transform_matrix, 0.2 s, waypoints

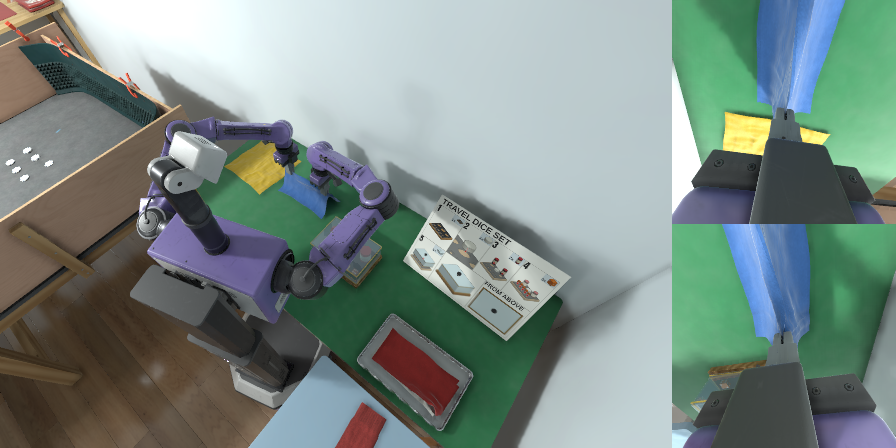R 512 -85 95, 0 0 -100, 96 -29 0, 2. L 564 93 94, 0 0 -100, -96 28 0, 2. Base. Camera -214 -481 1146, 48 24 -84, 38 -92 -4
right matrix: 0.287 0.958 0.001 0.512 0.958 -0.287 -0.002 -0.085 -0.002 0.001 -1.000 0.095; gripper: 0.002
left matrix: -0.283 -0.959 -0.004 0.564 -0.959 0.283 -0.004 0.093 0.005 0.003 -1.000 0.094; gripper: 0.002
base: 0.000 0.000 0.000

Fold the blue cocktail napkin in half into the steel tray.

right matrix: 0.272 0.962 0.001 0.512 0.962 -0.272 0.004 -0.086 0.004 0.000 -1.000 0.157
left matrix: -0.274 -0.962 -0.009 0.563 -0.962 0.274 0.001 0.093 0.002 0.009 -1.000 0.156
